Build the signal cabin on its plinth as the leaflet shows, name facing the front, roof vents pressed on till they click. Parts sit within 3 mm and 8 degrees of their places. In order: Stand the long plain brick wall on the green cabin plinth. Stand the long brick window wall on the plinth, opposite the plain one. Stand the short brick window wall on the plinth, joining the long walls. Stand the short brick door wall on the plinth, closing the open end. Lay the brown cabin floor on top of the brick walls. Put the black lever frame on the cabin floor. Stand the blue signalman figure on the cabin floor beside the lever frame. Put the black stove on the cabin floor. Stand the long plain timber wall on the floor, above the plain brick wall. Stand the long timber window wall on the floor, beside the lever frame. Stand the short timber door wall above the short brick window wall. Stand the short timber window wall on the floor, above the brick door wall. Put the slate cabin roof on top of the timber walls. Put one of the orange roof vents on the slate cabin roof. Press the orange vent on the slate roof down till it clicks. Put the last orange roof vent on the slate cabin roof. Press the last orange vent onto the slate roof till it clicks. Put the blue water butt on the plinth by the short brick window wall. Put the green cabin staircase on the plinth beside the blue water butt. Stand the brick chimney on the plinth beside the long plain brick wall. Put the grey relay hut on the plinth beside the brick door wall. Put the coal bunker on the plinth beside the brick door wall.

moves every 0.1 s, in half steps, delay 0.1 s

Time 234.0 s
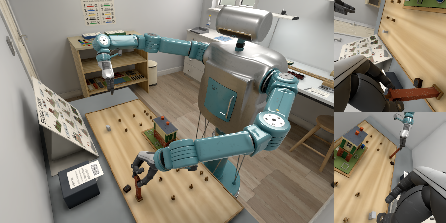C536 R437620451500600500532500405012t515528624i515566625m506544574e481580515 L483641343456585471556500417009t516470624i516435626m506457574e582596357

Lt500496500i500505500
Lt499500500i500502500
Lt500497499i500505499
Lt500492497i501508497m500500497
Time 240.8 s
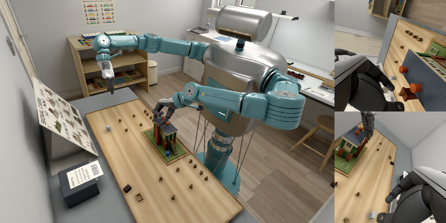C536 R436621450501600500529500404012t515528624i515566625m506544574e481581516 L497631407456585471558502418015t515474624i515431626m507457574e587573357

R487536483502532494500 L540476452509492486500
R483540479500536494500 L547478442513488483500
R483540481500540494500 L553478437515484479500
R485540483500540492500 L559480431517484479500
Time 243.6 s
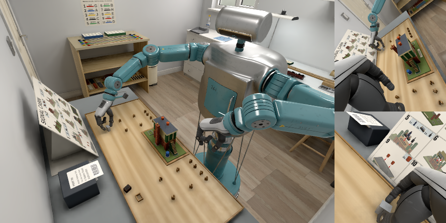C536 R430664432515598487434500425012t515528624i515566625m506544574e481597511 L540616360500600500581500441017t515475624i515430626m507457574e628578347

hold
Rt501502500i500497500
Rt500505500i500495500
Ri500495500
Rt500504500i500494500
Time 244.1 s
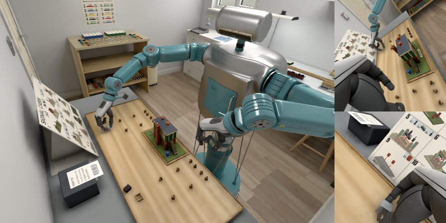C536 R430664432515598486434500425007t515531624i516562626m506544574e481597511 L540616360500600500581500441017t515475624i515430626m507457574e628578347

Rt500503500i500494500
Rt500503500i501494500
Rt500501500
Rt501504499i501495498
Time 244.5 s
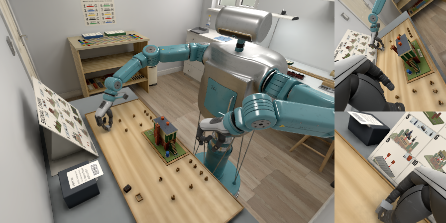C536 R430664432515598486434500425003t515533624i516557626m506544574e481597511 L540616360500600500581500441017t515475624i515430626m507457574e628578347

Rt501509497i501491496m500500497
Rt501513496i502488495
Rm500500497
Ri502488496m500500497
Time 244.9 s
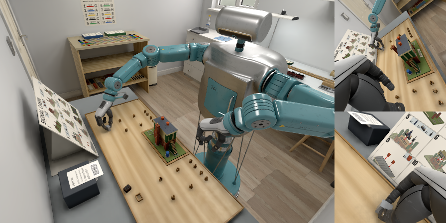C536 R430664432515598486434500425001t515534624i516556625m506544571e481597511 L540616360500600500581500441017t515475624i515430626m507457574e628578347

Rm500500497
Rt502512496m500500497
hold
Rm500500497
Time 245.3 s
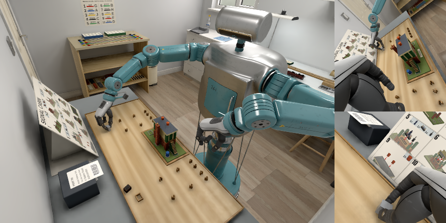C536 R430664432515598486434500425001t515534624i516556625m506544568e481597511 L540616360500600500581500441017t515475624i515430626m507457574e628578347

R504490500
R508472500e498474508
R526460501500502500500m500500497e497452522
R558458503500506500500e498428536
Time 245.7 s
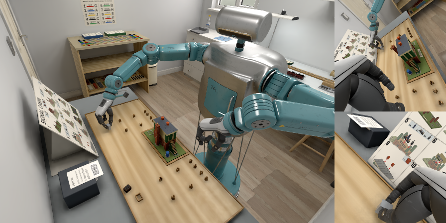C536 R432659432515598486434500425001t515534624i516556625m506544565e480591514 L540616360500600500581500441017t515475624i515430626m507457574e628578347

R586470506500508498500e502426544
R600482509500512498500e504444544
R606492509500514498500e502480544
R608496505500514498500e500504540
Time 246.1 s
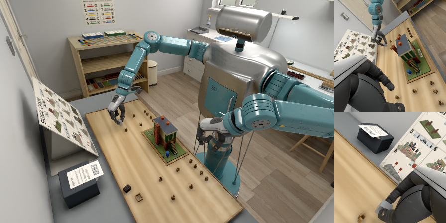C536 R452655434514598485428500430001t515534624i516556625m506544563e480580523 L540616360500600500581500441017t515475624i515430626m507457574e628578347

R606496505500512500500
R606500505500510500500
R606500505500512498500
R606500505500512498500
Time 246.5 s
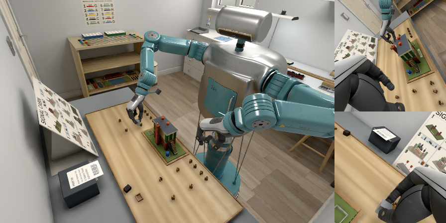C536 R474655435513598484422500437001t515534624i516556625m506544563e480582527 L540616360500600500581500441017t515475624i515430626m507457574e628578347

R604504505500512498500e499504478
R600512507500512498500e497508470
R580518504500510500500e498516464
R550526502e497522472
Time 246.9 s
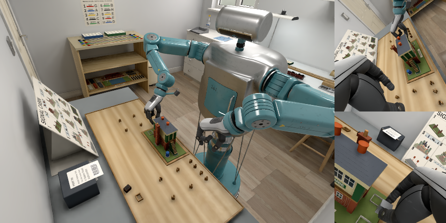C536 R494657436511598482417499444001t515534624i516556625m506544563e480585522 L540616360500600500581500441017t515475624i515430626m507457574e628578347

R524522501e499516484
R510514502e500506492
Re500500500
hold
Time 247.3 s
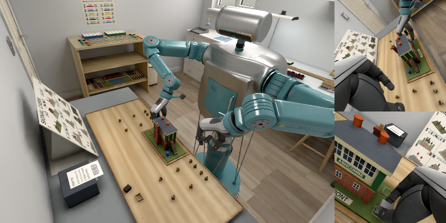C536 R497660436511598483417500444001t515534624i516556625m506544563e480587519 L540616360500600500581500441017t515475624i515430626m507457574e628578347

hold
R498504498500504502500
R500508496500506504500
R500512496500504504500
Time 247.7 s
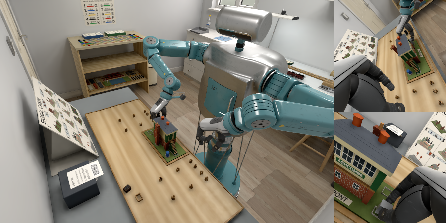C536 R497660436510598482416499446001t515534624i516556626m506544563e480588518 L540616360500600500581500441017t515475624i515430626m507457574e628578347

R500514498502502502500
hold
hold
hold
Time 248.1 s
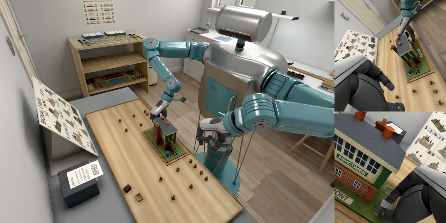C536 R497662436509598483415498447001t515534624i516556626m506544563e480589517 L540616360500600500581500441017t515475624i515430626m507457574e628578347

Rt501509498i502491497
Rt500503499i500497499
Rt500499500i500501500
Rt500499500
Rt500498500i500502500
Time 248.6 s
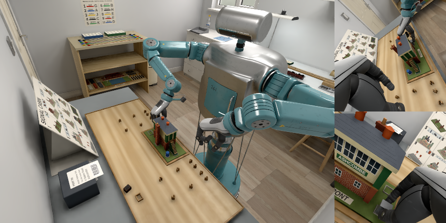C536 R497662436509598483415498447003t515533624i516557626m506544563e480589517 L540616360500600500581500441017t515475624i515430626m507457574e628578347

Rt500498500i499502500
Rt500496500i499504500
Rt500498500i499505500m500500502
hold
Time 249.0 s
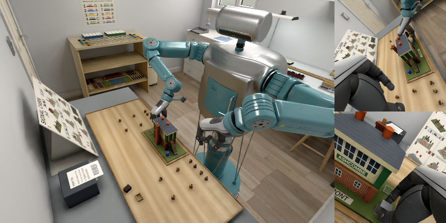C536 R497662436509598483415498447008t515530624i515560626m506544563e480589517 L540616360500600500581500441017t515475624i515430626m507457574e628578347

Rt500501500m500499507
R500498500m500499504
R500486500m500500503
R500472500m500500502
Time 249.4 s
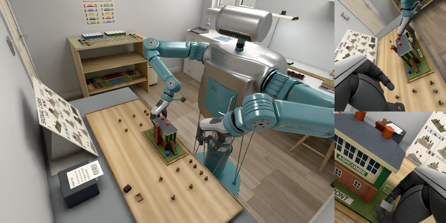C536 R497662436509598483415498447009t515530624i515564626m506543569e480588517 L540616360500600500581500441017t515475624i515430626m507457574e628578347

R500466500
R500470500m500500502
R500482500m500500502
Rm500500502
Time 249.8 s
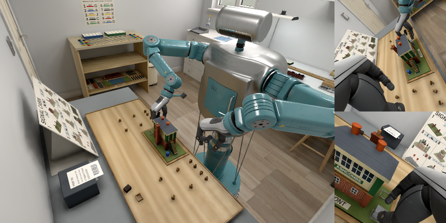C536 R497655436508598483415498447008t515530624i515564626m507543571e480585518 L540616360500600500581500441017t515475624i515430626m507457574e628578347

Rm500500502
Rm500500502
hold
R496496504500496500500
R492488510500488502500
R483476519502480502500e504472540
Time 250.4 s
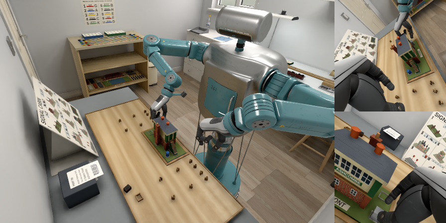C536 R496655436509598483417498445008t515530624i515564626m507543574e480584521 L540616360500600500581500441017t515475624i515430626m507457574e628578347

R475466527504470502500
R468460530506464502500
R468460532506462504500t500499500
R468458534506462504500
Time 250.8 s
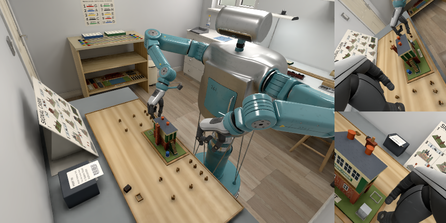C536 R491648442510599488431498428008t515530624i515564626m507543574e482577534 L540616360500600500581500441017t515475624i515430626m507457574e628578347

R468458534504460504500
R468458534504460504500
R466458534504460504500
R466456532504460504500
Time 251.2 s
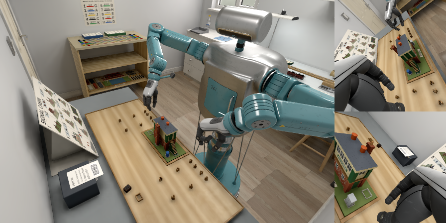C536 R484639450509599494454499411009t515529624i515564626m507543574e486572546 L540616360500600500581500441017t515475624i515430626m507457574e628578347

R468456532504462506500
R470458533504462506500
R470458535502460506500
R470458535502458506500
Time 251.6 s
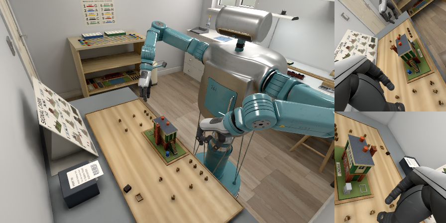C536 R478630457506600498479499402009t515529624i515564626m507543574e489573553 L540616360500600500581500441017t515475624i515430626m507457574e628578347

R468458534502460506500e505502512
R470460533502460506500
R470460533502462506500
R475466529502466504500
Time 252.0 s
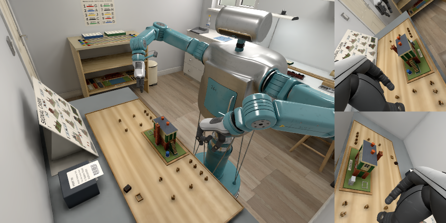C536 R471621464502600499508499400009t515529624i515564626m507543574e490574555 L540616360500600500581500441017t515475624i515430626m507457574e628578347

R481474521502476504500
R487484513500486502500
R494494506500494502500
hold
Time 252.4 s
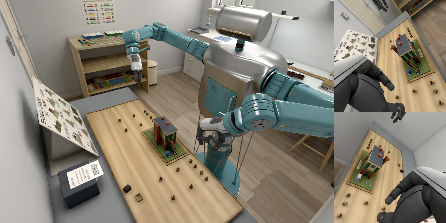C536 R467616468500600499523499403009t515529624i515564626m507543574e489574555 L540616360500600500581500441017t515475624i515430626m507457574e628578347

hold
hold
B500500496
B502500483
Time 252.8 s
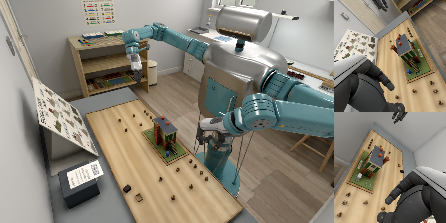C536 R467616468500600500523500403009t515529624i515564626m507543574e490574555 L539616360500600500580500441017t515475624i515430626m507457574e627578347

B504500466
B505500451
B506500441
B507500435
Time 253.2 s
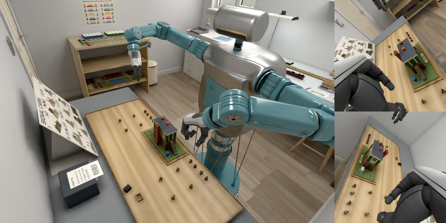C536 R465616486500600500510500400009t515529624i515564626m507543574e499574569 L522616369500600500572500430017t515475624i515430626m507457574e607578344

B507501435
R500500500 B506501441
B505500452
B503500467
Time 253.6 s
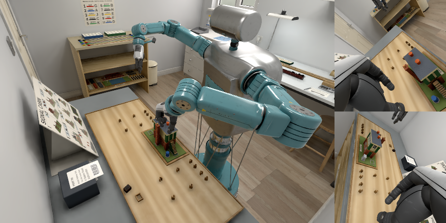C536 R466616509500600500492500400009t515529624i515564626m507543574e514574584 L501616384500600500558500419017t515475624i515430626m507457574e580578344

B501500485
hold
hold
hold
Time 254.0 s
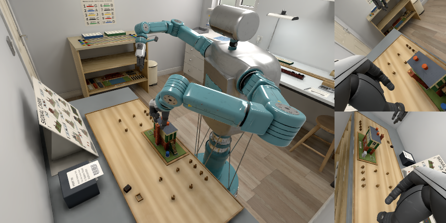C536 R466616512500600500489500401009t515529624i515564626m507543574e516574586 L498616386500600500556500417017t515475624i515430626m507457574e576578344

hold
hold
hold
R501500478500496500500 L491512488500498502500
R500500454500490500500 L479526475498494504500
